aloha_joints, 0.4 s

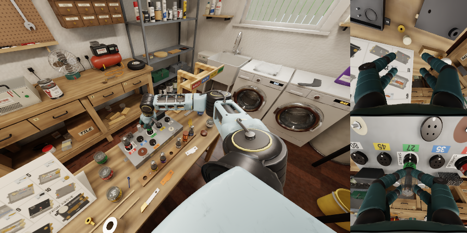R joints 63 55 -75 92 60 -71 -52, 566 -298 136, 32 -6 -95, -3 100 -7, 8, tips 19 -12 130, 19 13 130, -19 14 131, -19 -14 130. L joints 38 93 -62 112 64 -57 -43, 418 477 131, 27 18 -95, -31 94 9, 50, tips 19 33 131, 19 -33 131, -19 -33 131, -19 33 131. Torso joints 855. Base. Camera 110 -59 679, 49 -52 -70, -73 -69 0
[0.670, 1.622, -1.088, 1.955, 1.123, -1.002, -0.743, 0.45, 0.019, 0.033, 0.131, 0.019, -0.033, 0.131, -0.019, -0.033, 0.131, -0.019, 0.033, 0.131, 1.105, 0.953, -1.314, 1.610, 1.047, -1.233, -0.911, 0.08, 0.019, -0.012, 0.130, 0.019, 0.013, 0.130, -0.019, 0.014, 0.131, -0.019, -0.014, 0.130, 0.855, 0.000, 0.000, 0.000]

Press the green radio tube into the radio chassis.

[0.670, 1.622, -1.088, 1.956, 1.123, -1.002, -0.743, 0.45, 0.019, 0.034, 0.131, 0.019, -0.033, 0.131, -0.019, -0.033, 0.131, -0.019, 0.033, 0.131, 1.093, 0.947, -1.319, 1.602, 1.037, -1.217, -0.908, 0.00, 0.019, -0.005, 0.127, 0.019, -0.001, 0.124, -0.019, -0.001, 0.124, -0.019, 0.000, 0.125, 0.855, 0.000, 0.000, 0.000]
